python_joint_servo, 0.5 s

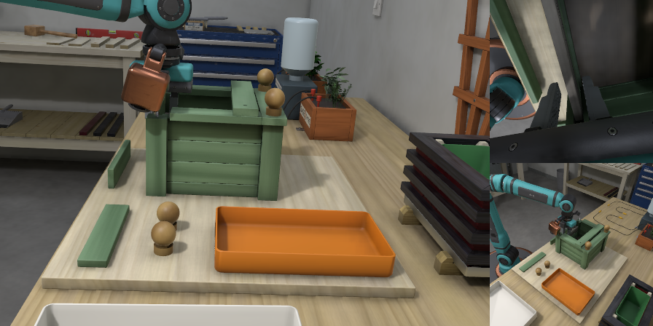R joints -21 -12 110 0 82 115, 499 171 127, 0 0 -100, 100 -6 0, 30. Camera 542 -795 396, 12 94 -33, 99 -10 6
arm.servo_j([-0.370, -0.212, 1.919, 0.005, 1.435, 2.000])
arm.gripper.move(0.030)

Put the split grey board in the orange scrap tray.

arm.servo_j([-0.371, -0.212, 1.931, 0.000, 1.421, 2.002])
